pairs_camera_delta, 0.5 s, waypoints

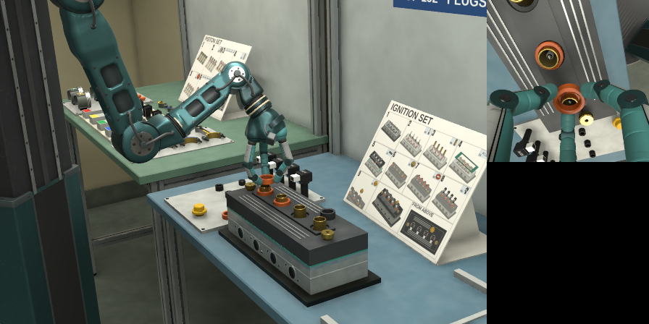R 56 34 1590, 5 94 33, -91 -9 39, 32, tips 0 -22 152, 22 13 152, -22 13 152. Base. Camera 715, -6 -94 -33

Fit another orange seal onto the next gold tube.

position x=+63 y=+39 z=-96 rotation rx=-0.1 ry=+10.2 rz=+2.8 grip=-15 thumb thumb_x=+0 thumb_y=+14 thumb_z=-6 index index_x=-19 index_y=-11 index_z=-10 middle middle_x=+19 middle_y=-11 middle_z=-10 | base forward=+0 left=+0 turn_left=+0.0
